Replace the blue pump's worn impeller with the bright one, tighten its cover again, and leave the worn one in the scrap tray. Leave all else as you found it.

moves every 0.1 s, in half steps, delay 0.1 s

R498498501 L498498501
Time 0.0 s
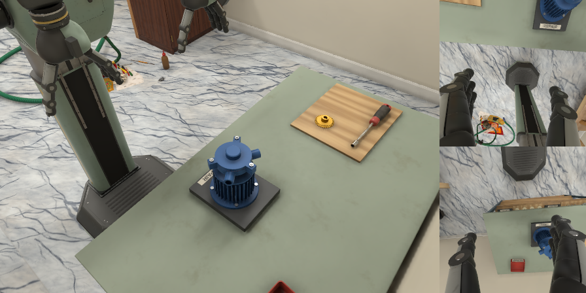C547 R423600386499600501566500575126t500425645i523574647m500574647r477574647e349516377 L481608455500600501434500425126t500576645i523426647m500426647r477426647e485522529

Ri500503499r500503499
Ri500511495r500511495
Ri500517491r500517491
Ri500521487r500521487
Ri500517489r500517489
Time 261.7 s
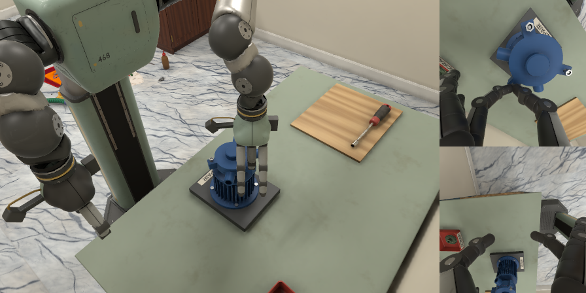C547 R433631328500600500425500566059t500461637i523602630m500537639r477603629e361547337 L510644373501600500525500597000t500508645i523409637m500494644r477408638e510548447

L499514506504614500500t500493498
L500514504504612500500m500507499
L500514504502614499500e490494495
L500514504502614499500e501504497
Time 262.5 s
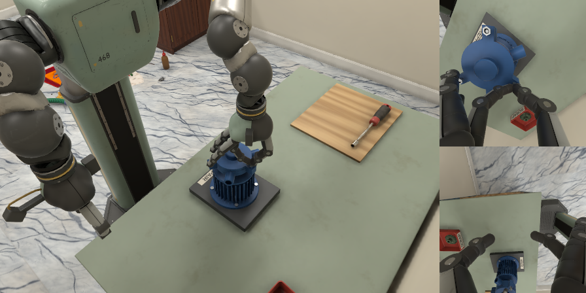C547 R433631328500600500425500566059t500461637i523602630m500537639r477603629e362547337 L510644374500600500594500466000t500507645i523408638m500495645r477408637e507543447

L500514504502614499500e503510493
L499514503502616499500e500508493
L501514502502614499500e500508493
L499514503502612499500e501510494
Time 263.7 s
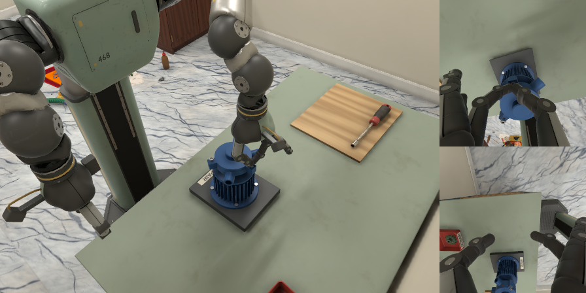C547 R433631328500600500425500566059t500461637i523602630m500537639r477603629e361547337 L510644374501600500405500470000t500506645i523412640m500494645r477413641e506542446

L499512503502616499500t500487494i500504502m500518492r500505502
L499512503503608501500i500505503r500506503
L498512504503570501500i500506503r500506503
hold
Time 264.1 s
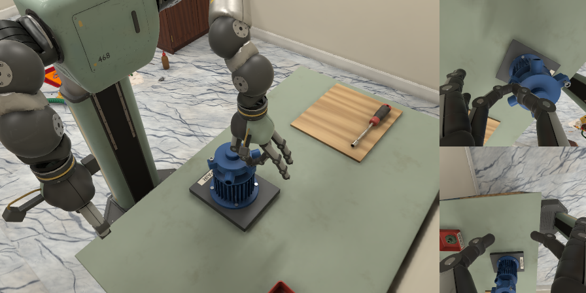C547 R433631328500600500425500566059t500461637i523602630m500537639r477603629e361548337 L510644374500600500412500548000t500506645i523418643m500494645r477419644e501539446

L498512504500506500500
Li500502501r500502501
L498510504
L498498504
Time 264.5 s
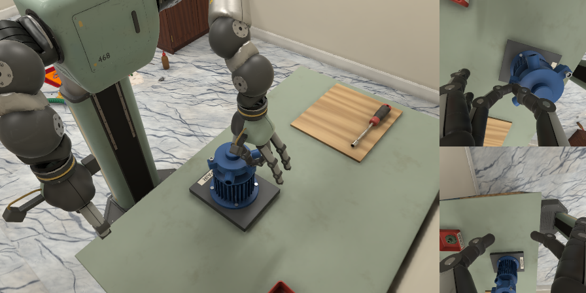C547 R433631328500600500425500566059t500461637i523602630m500537639r477603629e361547337 L510644374500600500413500550000t500506645i523421645m500494645r477422645e501538446

L496486505500494500500
L496484505500456500500
L498490504498414501500
L499498503498392501500
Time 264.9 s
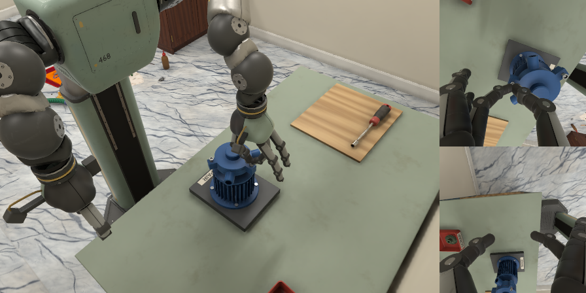C547 R433631328500600500425500566059t500461637i523602630m500537639r477603629e361548337 L510642374501600500404500529000t500506645i523422645m500494646r477422645e503539447

L500502504498390501500
L499502503498390501500
L501500502498388501500
L499500503498388501500m500518491
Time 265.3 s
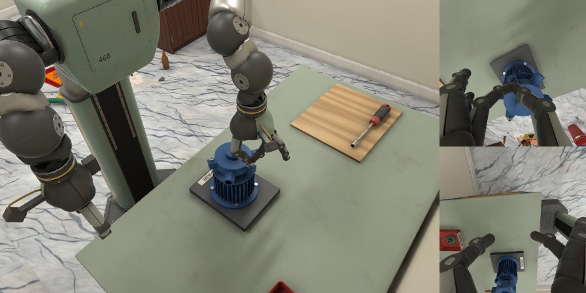C547 R433631328500600500425500566059t500461637i523602630m500537639r477603629e361548337 L510642374500600500420500440000t500506645i523422645m500494646r477422645e509545447

L499500503498388501500t500493497i500505502m500509496r500506502
L499500503498388501500t500498499i500502500m500503499r500502501
L499500503500388500500t500498498i500495498m500502499r500495498
L499500503500390500500t500498498i500490495r500489495e507522493
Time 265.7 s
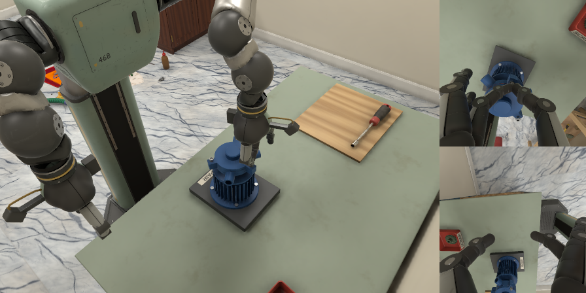C547 R433631328500600500425500566059t500461637i523602630m500537639r477603629e361548337 L510642374500600500481500402000t500507645i523425646m500493646r477425646e513551447

L499500503498390501500i500489494r500489494e501508494
L500498504498390501500i500492495r500491495e496498498
L499498506498390501500i500494497e498502497
L499500503497390499500i500496498r500496498e498502497
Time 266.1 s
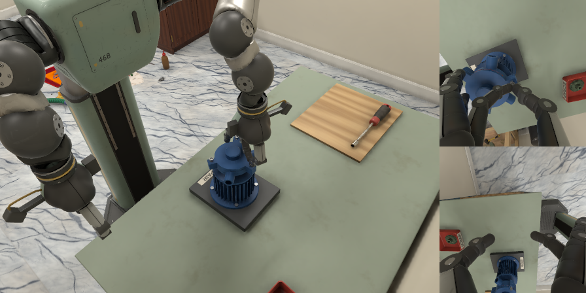C547 R433631328500600500425500566059t500461637i523602630m500537639r477603629e361548337 L510642374500600500559500419000t500508645i523413640m500493646r477413640e513552447

L499500503498390501500e497502495
L500498504498390501500e498506494
L500498504498388501500e500504496
L500500504498388501500e500504496
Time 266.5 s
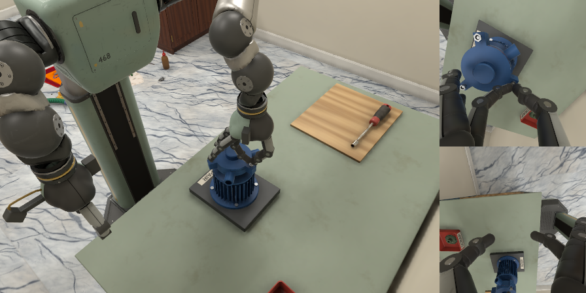C547 R433631328500600500425500566059t500461637i523602630m500537639r477603629e361548337 L510642374500600500599500490000t500508645i523410639m500493646r477410639e514552447

L499500506498390501500t500498499e498504494
L498500504498390501500e497502495
L498498504498390501500e497502495
L499498503498388501500e497502495
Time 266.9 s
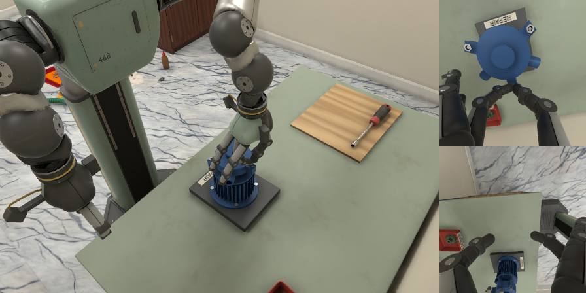C547 R433631328500600500425500566059t500461637i523602630m500537639r477603629e361548337 L510643374500600500575500567000t500508645i523410639m500493646r477410639e513552447

L499498503498390501500e498500497
L499498503498388501500e500504496
L499500506497388499500e500504496
L499500506497390499500e502510496
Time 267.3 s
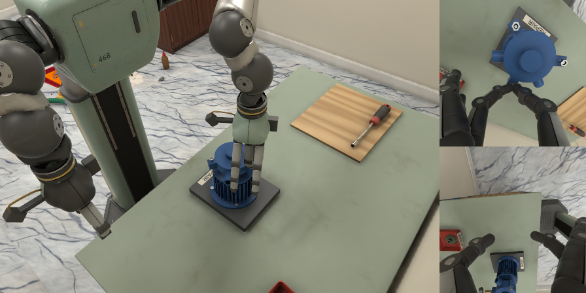C547 R433631328500600500425500566059t500461637i523602630m500537639r477603629e361547337 L510643374500600500500500600000t500508645i523410639m500493646r477410639e514552447

L499500503498398501500
L499512503498434501500
L499522503500484500500
L500518504500544500500
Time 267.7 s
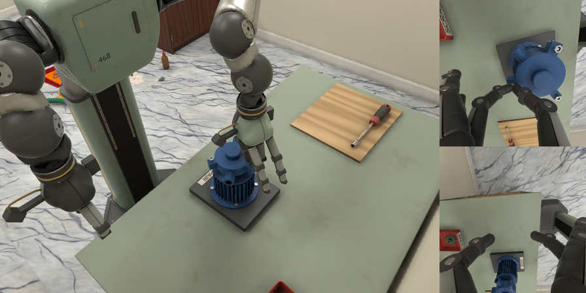C547 R433631328500600500425500566059t500461637i523602630m500537639r477603629e361547337 L510644373501600500445500584000t500508645i523410639m500494644r477410639e515555446

L499514506503590501500t500495498i500499499m500505499r500499499
L499514506503610501500t500490496i500501500m500512496r500501500
L499514506502614499500t500486494i500505503m500516493r500504502
L500514507503616498500i500506504m500516493r500507504e482480495
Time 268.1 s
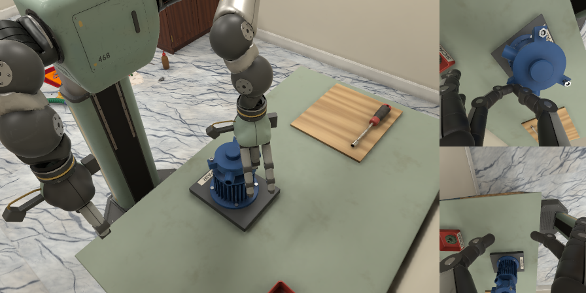C547 R433631328500600500425500566059t500461637i523602630m500537639r477603629e361548337 L510644373500600499504501600000t500508645i523410639m500495644r477410639e514552447

L502512506503614498500i500506504r500507504e476476492
L500512504504614500500i500507504r500507504e477480494
L500512504503614501500t500487494r500506503e478482492
L502512503502614499500t500486494m500517493r500505502
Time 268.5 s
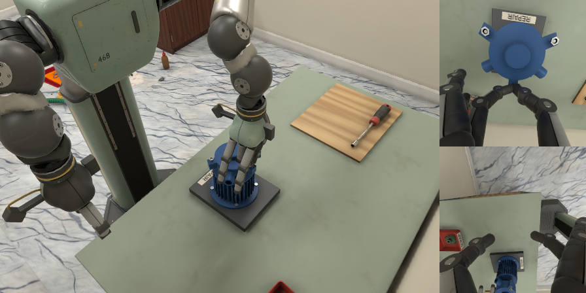C547 R433631328500600500425500566059t500461637i523602630m500537639r477603629e361548337 L510644374500600500583500556000t500507644i523419644m500495644r477419643e509546446

L502512503502614499500i500503501e487492494
L500512504502614499500r500502501e496504493
L502512503502614499500t500489495m500514495e498506494
L502512503502614499500t500493498i500497499m500507499r500497499e500506493
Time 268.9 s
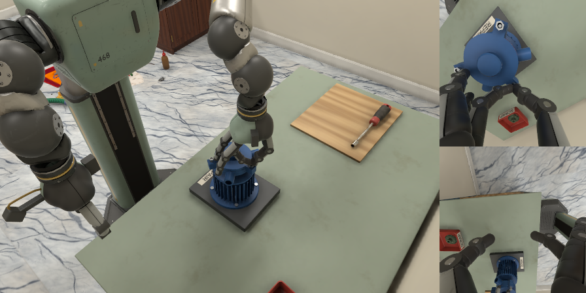C547 R433631328500600500425500566059t500461637i523602630m500537639r477603629e361548337 L510644374500600500599500487000t500507645i523422645m500495644r477422645e507543447

L499512503503614498500i500492496r500492496e502510492
L499512503502614499500t500493498i500491495r500490495e505514492
L499512503502614499500i500492495r500491495e498508494
L500514504502614499500t500492497i500494496r500494496e496504493
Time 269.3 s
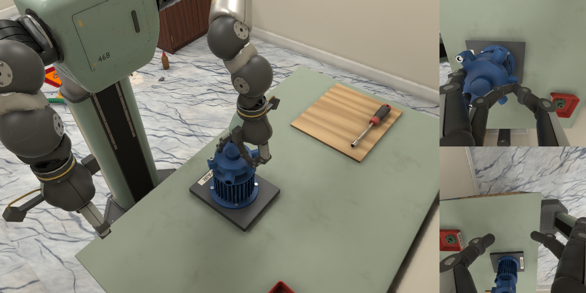C547 R433631328500600500425500566059t500461637i523602630m500537639r477603629e361548337 L510644374500600500556500417000t500507645i523414641m500495645r477414641e507544446

L499514503502614499500t500491496i500497499m500509497r500497498e500506493
L499514503502614499500i500500501m500510497r500500501e503510493
L499514503502614499500t500490495i500503502m500511496r500502502e501508494
L499514503502614499500t500489495i500501501m500513495r500504502e500506496
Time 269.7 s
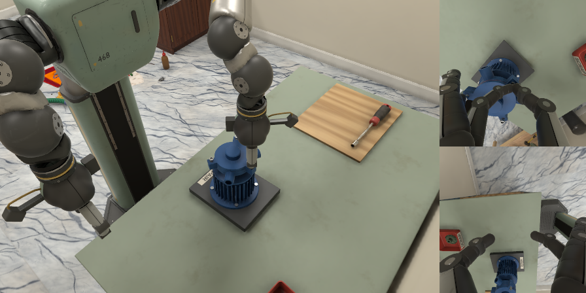C547 R433631328500600500425500566059t500461637i523602630m500537639r477603629e361548337 L510644374500600500477500403000t500507645i523410639m500495645r477409639e506543446

L499514503502614499500m500514495r500500499e501508494
L501514502502614499500t500488494i500501501m500515494r500501500e504512495
L501514502502616499500t500487494i500499499m500516493r500505503e504510495
L501512502502614499500t500486493i500499500m500517492e494500494
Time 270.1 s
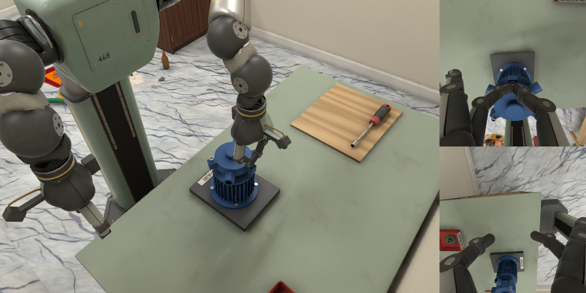C547 R433631328500600500424500566059t500461637i523602630m500537639r477603629e361548337 L510644374500600500413501451000t500507645i523411640m500495644r477412640e506543446

L498512501502614499500i500499499r500507504
L498512501502616499500i500502501
L498512504503608501500i500502501
L499512506501570502500r500502501
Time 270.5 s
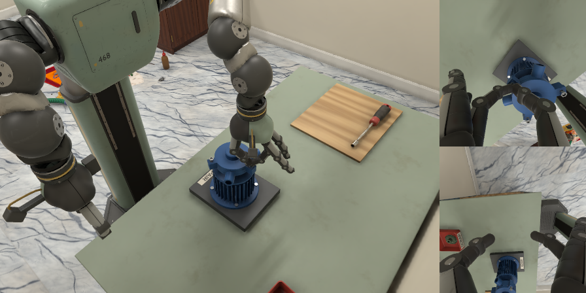C547 R433631328500600500425500566059t500461637i523602630m500537639r477603629e361548337 L510644374501600500408501540000t500506645i523415643m500495644r477420644e501539446

Lr500502501
L499512506500506500500m500518493
hold
L499508506t500487494m500517493r500501500
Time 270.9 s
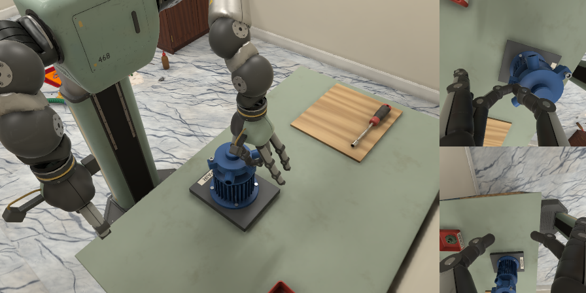C547 R433631328500600500425500566059t500461637i523602630m500537639r477603629e361548337 L510644374501600500413501550000t500506645i523416643m500495645r477421645e501538446

L499490506t500491496i500494496m500511496r500499499
L499472506501498502500t500494497i500492495m500507498r500494497
L499458506500478500500t500493497i500491494m500508497r500491496
L495460510500454500500t500492497i500492494m500510496r500492496
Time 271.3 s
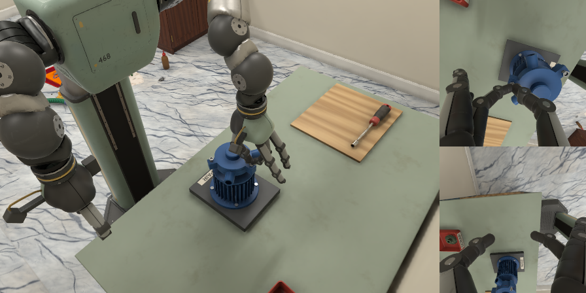C547 R433631327500600500425500566059t500461637i523602630m500537639r477603629e361548337 L510641374500600500412500547000t500507645i523412641m500494646r477418643e500536448

L495476515498428501500t500491496m500511495r500496498
L496494517498410501500t500490496i500497498m500513495
L496502517498402501500t500490495i500497498m500514494r500501500
L496502517498400501500t500489494i500498498m500515493
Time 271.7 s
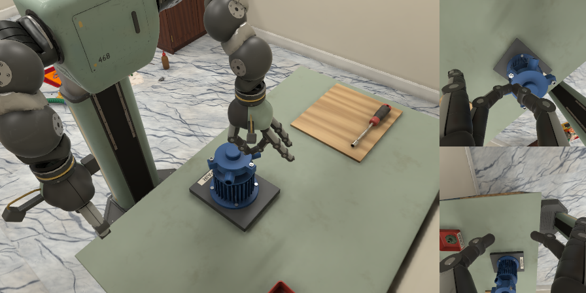C547 R433631328500600500425500566059t500461637i523602630m500537639r477603629e361548337 L509637376500600500400500492000t500507645i523409639m500494646r477413641e505537451

L494500516498402501500t500488494i500500499m500516492r500502501
L494500516501402502500t500495497i500504503m500507497r500507504
L494498516500402500500t500497498i500506504m500503499r500505502
L495500518498402501500t500498498i500504502r500500499
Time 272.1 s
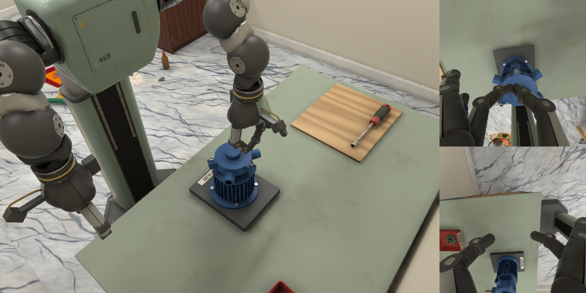C547 R433631328500600500424500566059t500461637i523602630m500537639r477603629e361548337 L508637379500600501432501426000t500507645i523409639m500494646r477417643e511542453

L495500518498402501500i500496497m500503499r500494497
L496500517498400501500i500491494r500492496
L495500515500400500500i500490493m500503499r500494497e516518502
L494500516500400500500i500493495e505502504
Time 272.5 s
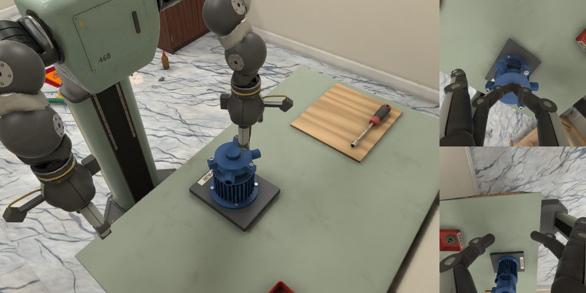C547 R433631328500600500425500566059t500461637i523602630m500537639r477603629e361548337 L507637382500600500510500400000t500508645i523408638m500494646r477412640e516546455

L494500516498402501500r500498499e504500507
L495498518498402501500e503496508
L495500518499402503500r500499499e506502506
L496498517498402501500m500502499e506500506
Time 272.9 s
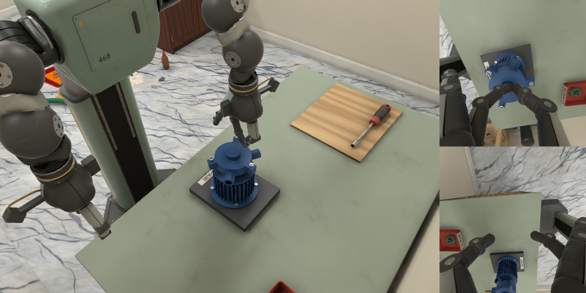C547 R433631328500600500425500566059t500461637i523602630m500537639r477603629e361547337 L506637385501600500567500426000t500508645i523405636m500494646r477410639e517545457

L496500517498402501500e504500507
L494498516498400501500e506504506
L494498516498402501500e503500505
L495500518500400500500e506502506
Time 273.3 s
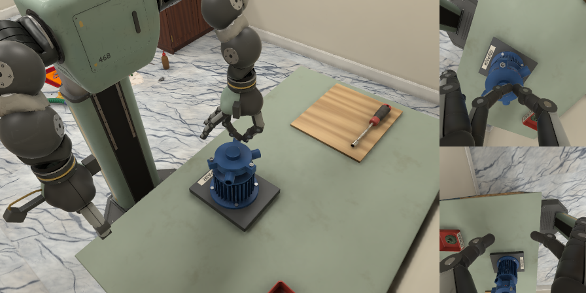C547 R433631328500600500424500566059t500461637i523602630m500537639r477603629e361547337 L505637388500600500600500491000t500508645i523404635m500493646r477410638e519545460

L496500517498400501500e502498506
L496500517499402503500e504500507
L495498518499400503500t500497499e503498508
L495498518498400501500e504500507
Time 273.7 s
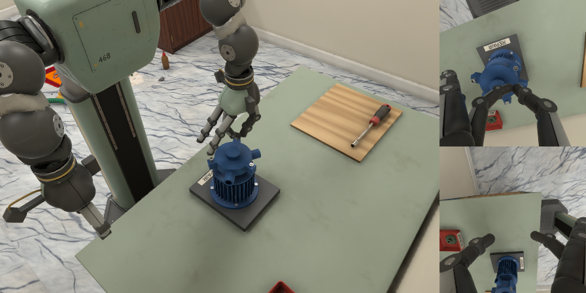C547 R433631328500600500425500566059t500461637i523602630m500537639r477603629e361547337 L504637391500600500579500561000t500508645i523404635m500493646r477410638e520544462

L495498518500402500500e504502507
L496498517498400501500e502496506
L494500516498402501500e504502507
L494498516498402501500e509508506
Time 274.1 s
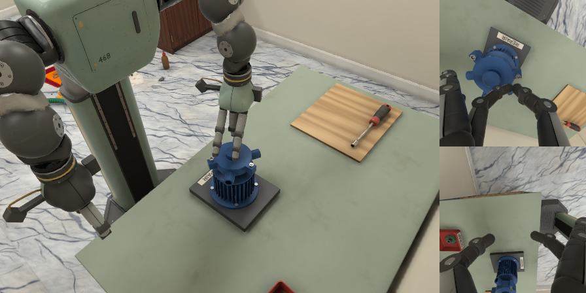C547 R433631328500600500424500566059t500461637i523602630m500537639r477603629e361548337 L504637394500600500517500599000t500508645i523404635m500493646r477410638e521544464

L496500517500410500500e503500505
L497498514500422500500e500496504
L497498509498442501500e504504502
L497498507498460501500e506508501
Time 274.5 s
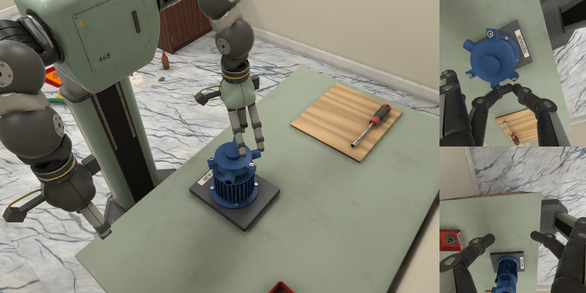C547 R433631328500600500425500566059t500461637i523602630m500537639r477603629e361548337 L503637396501600500456500590000t500508645i523404635m500493646r477410638e522544466

L499500506500478500500
hold
hold
hold
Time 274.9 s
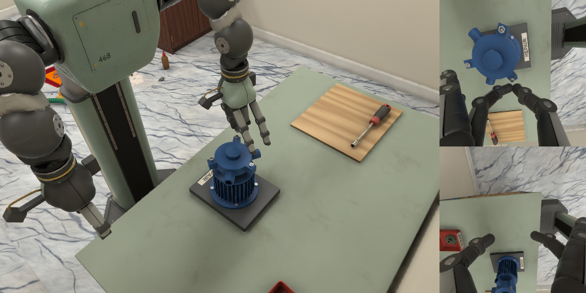C547 R433631328500600500425500566059t500461637i523602630m500537639r477603629e361548337 L503637397500600500444500583000t500508645i523404635m500493646r477410638e522545466

hold
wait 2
L499518503
L499536503
L498540504
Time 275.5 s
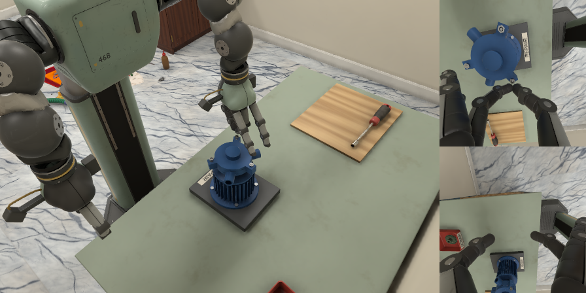C547 R433631328500600500425500566059t500461637i523602630m500537639r477603629e361548337 L503641397501600501444500583000t500508645i523404635m500493646r477410638e523547465

L499530503500508500500
L499518506500546500500
L499516506501588502500t500494497i500499499m500505499r500499499e491490497
L499514506503610501500e487484494
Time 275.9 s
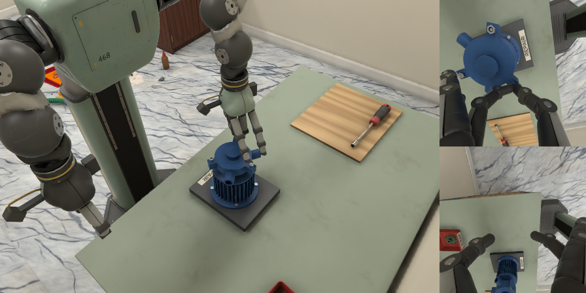C547 R433631328500600500425500566059t500461637i523602630m500537639r477603629e361548337 L503643396500600500484500599000t500508644i523405636m500494644r477409638e523546465

L499514506502612499500e487486494
L500514504502614499500t500494498m500506500r500499500e487486494
L502514506503612501500e486486493
L502514506503612501500t500493498e483484492
